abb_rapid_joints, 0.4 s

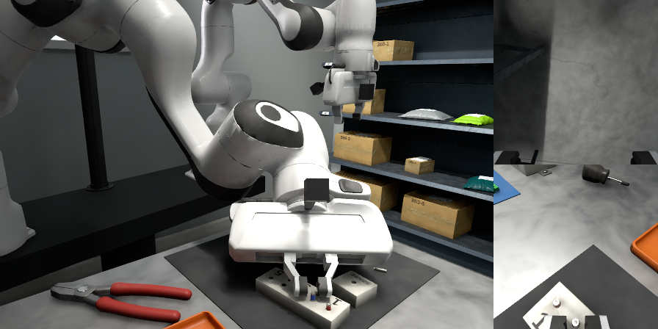R joints 39 48 -19 87 -62 50 -59, 783 -174 32, 55 -66 -52, -77 -64 0, 13. L joints 7 -2 -2 129 0 53 5, 572 314 166, 0 0 -100, 0 100 0, 80. Camera 966 -485 270, -65 71 -26, 74 68 0
T_ROB_R: MoveAbsJ [38.5,48.0,-19.3,87.1,-61.8,50.0,-59.4], vmax, fine, tool0;
T_ROB_R: g_MoveTo 12.9;
T_ROB_L: MoveAbsJ [7.3,-2.2,-2.1,129.5,-0.1,52.7,5.2], vmax, fine, tool0;
T_ROB_L: g_MoveTo 80.0;

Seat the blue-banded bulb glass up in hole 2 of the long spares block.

T_ROB_R: MoveAbsJ [37.7,46.6,-17.8,87.2,-58.7,51.6,-61.3], vmax, fine, tool0;
T_ROB_R: g_MoveTo 14.0;
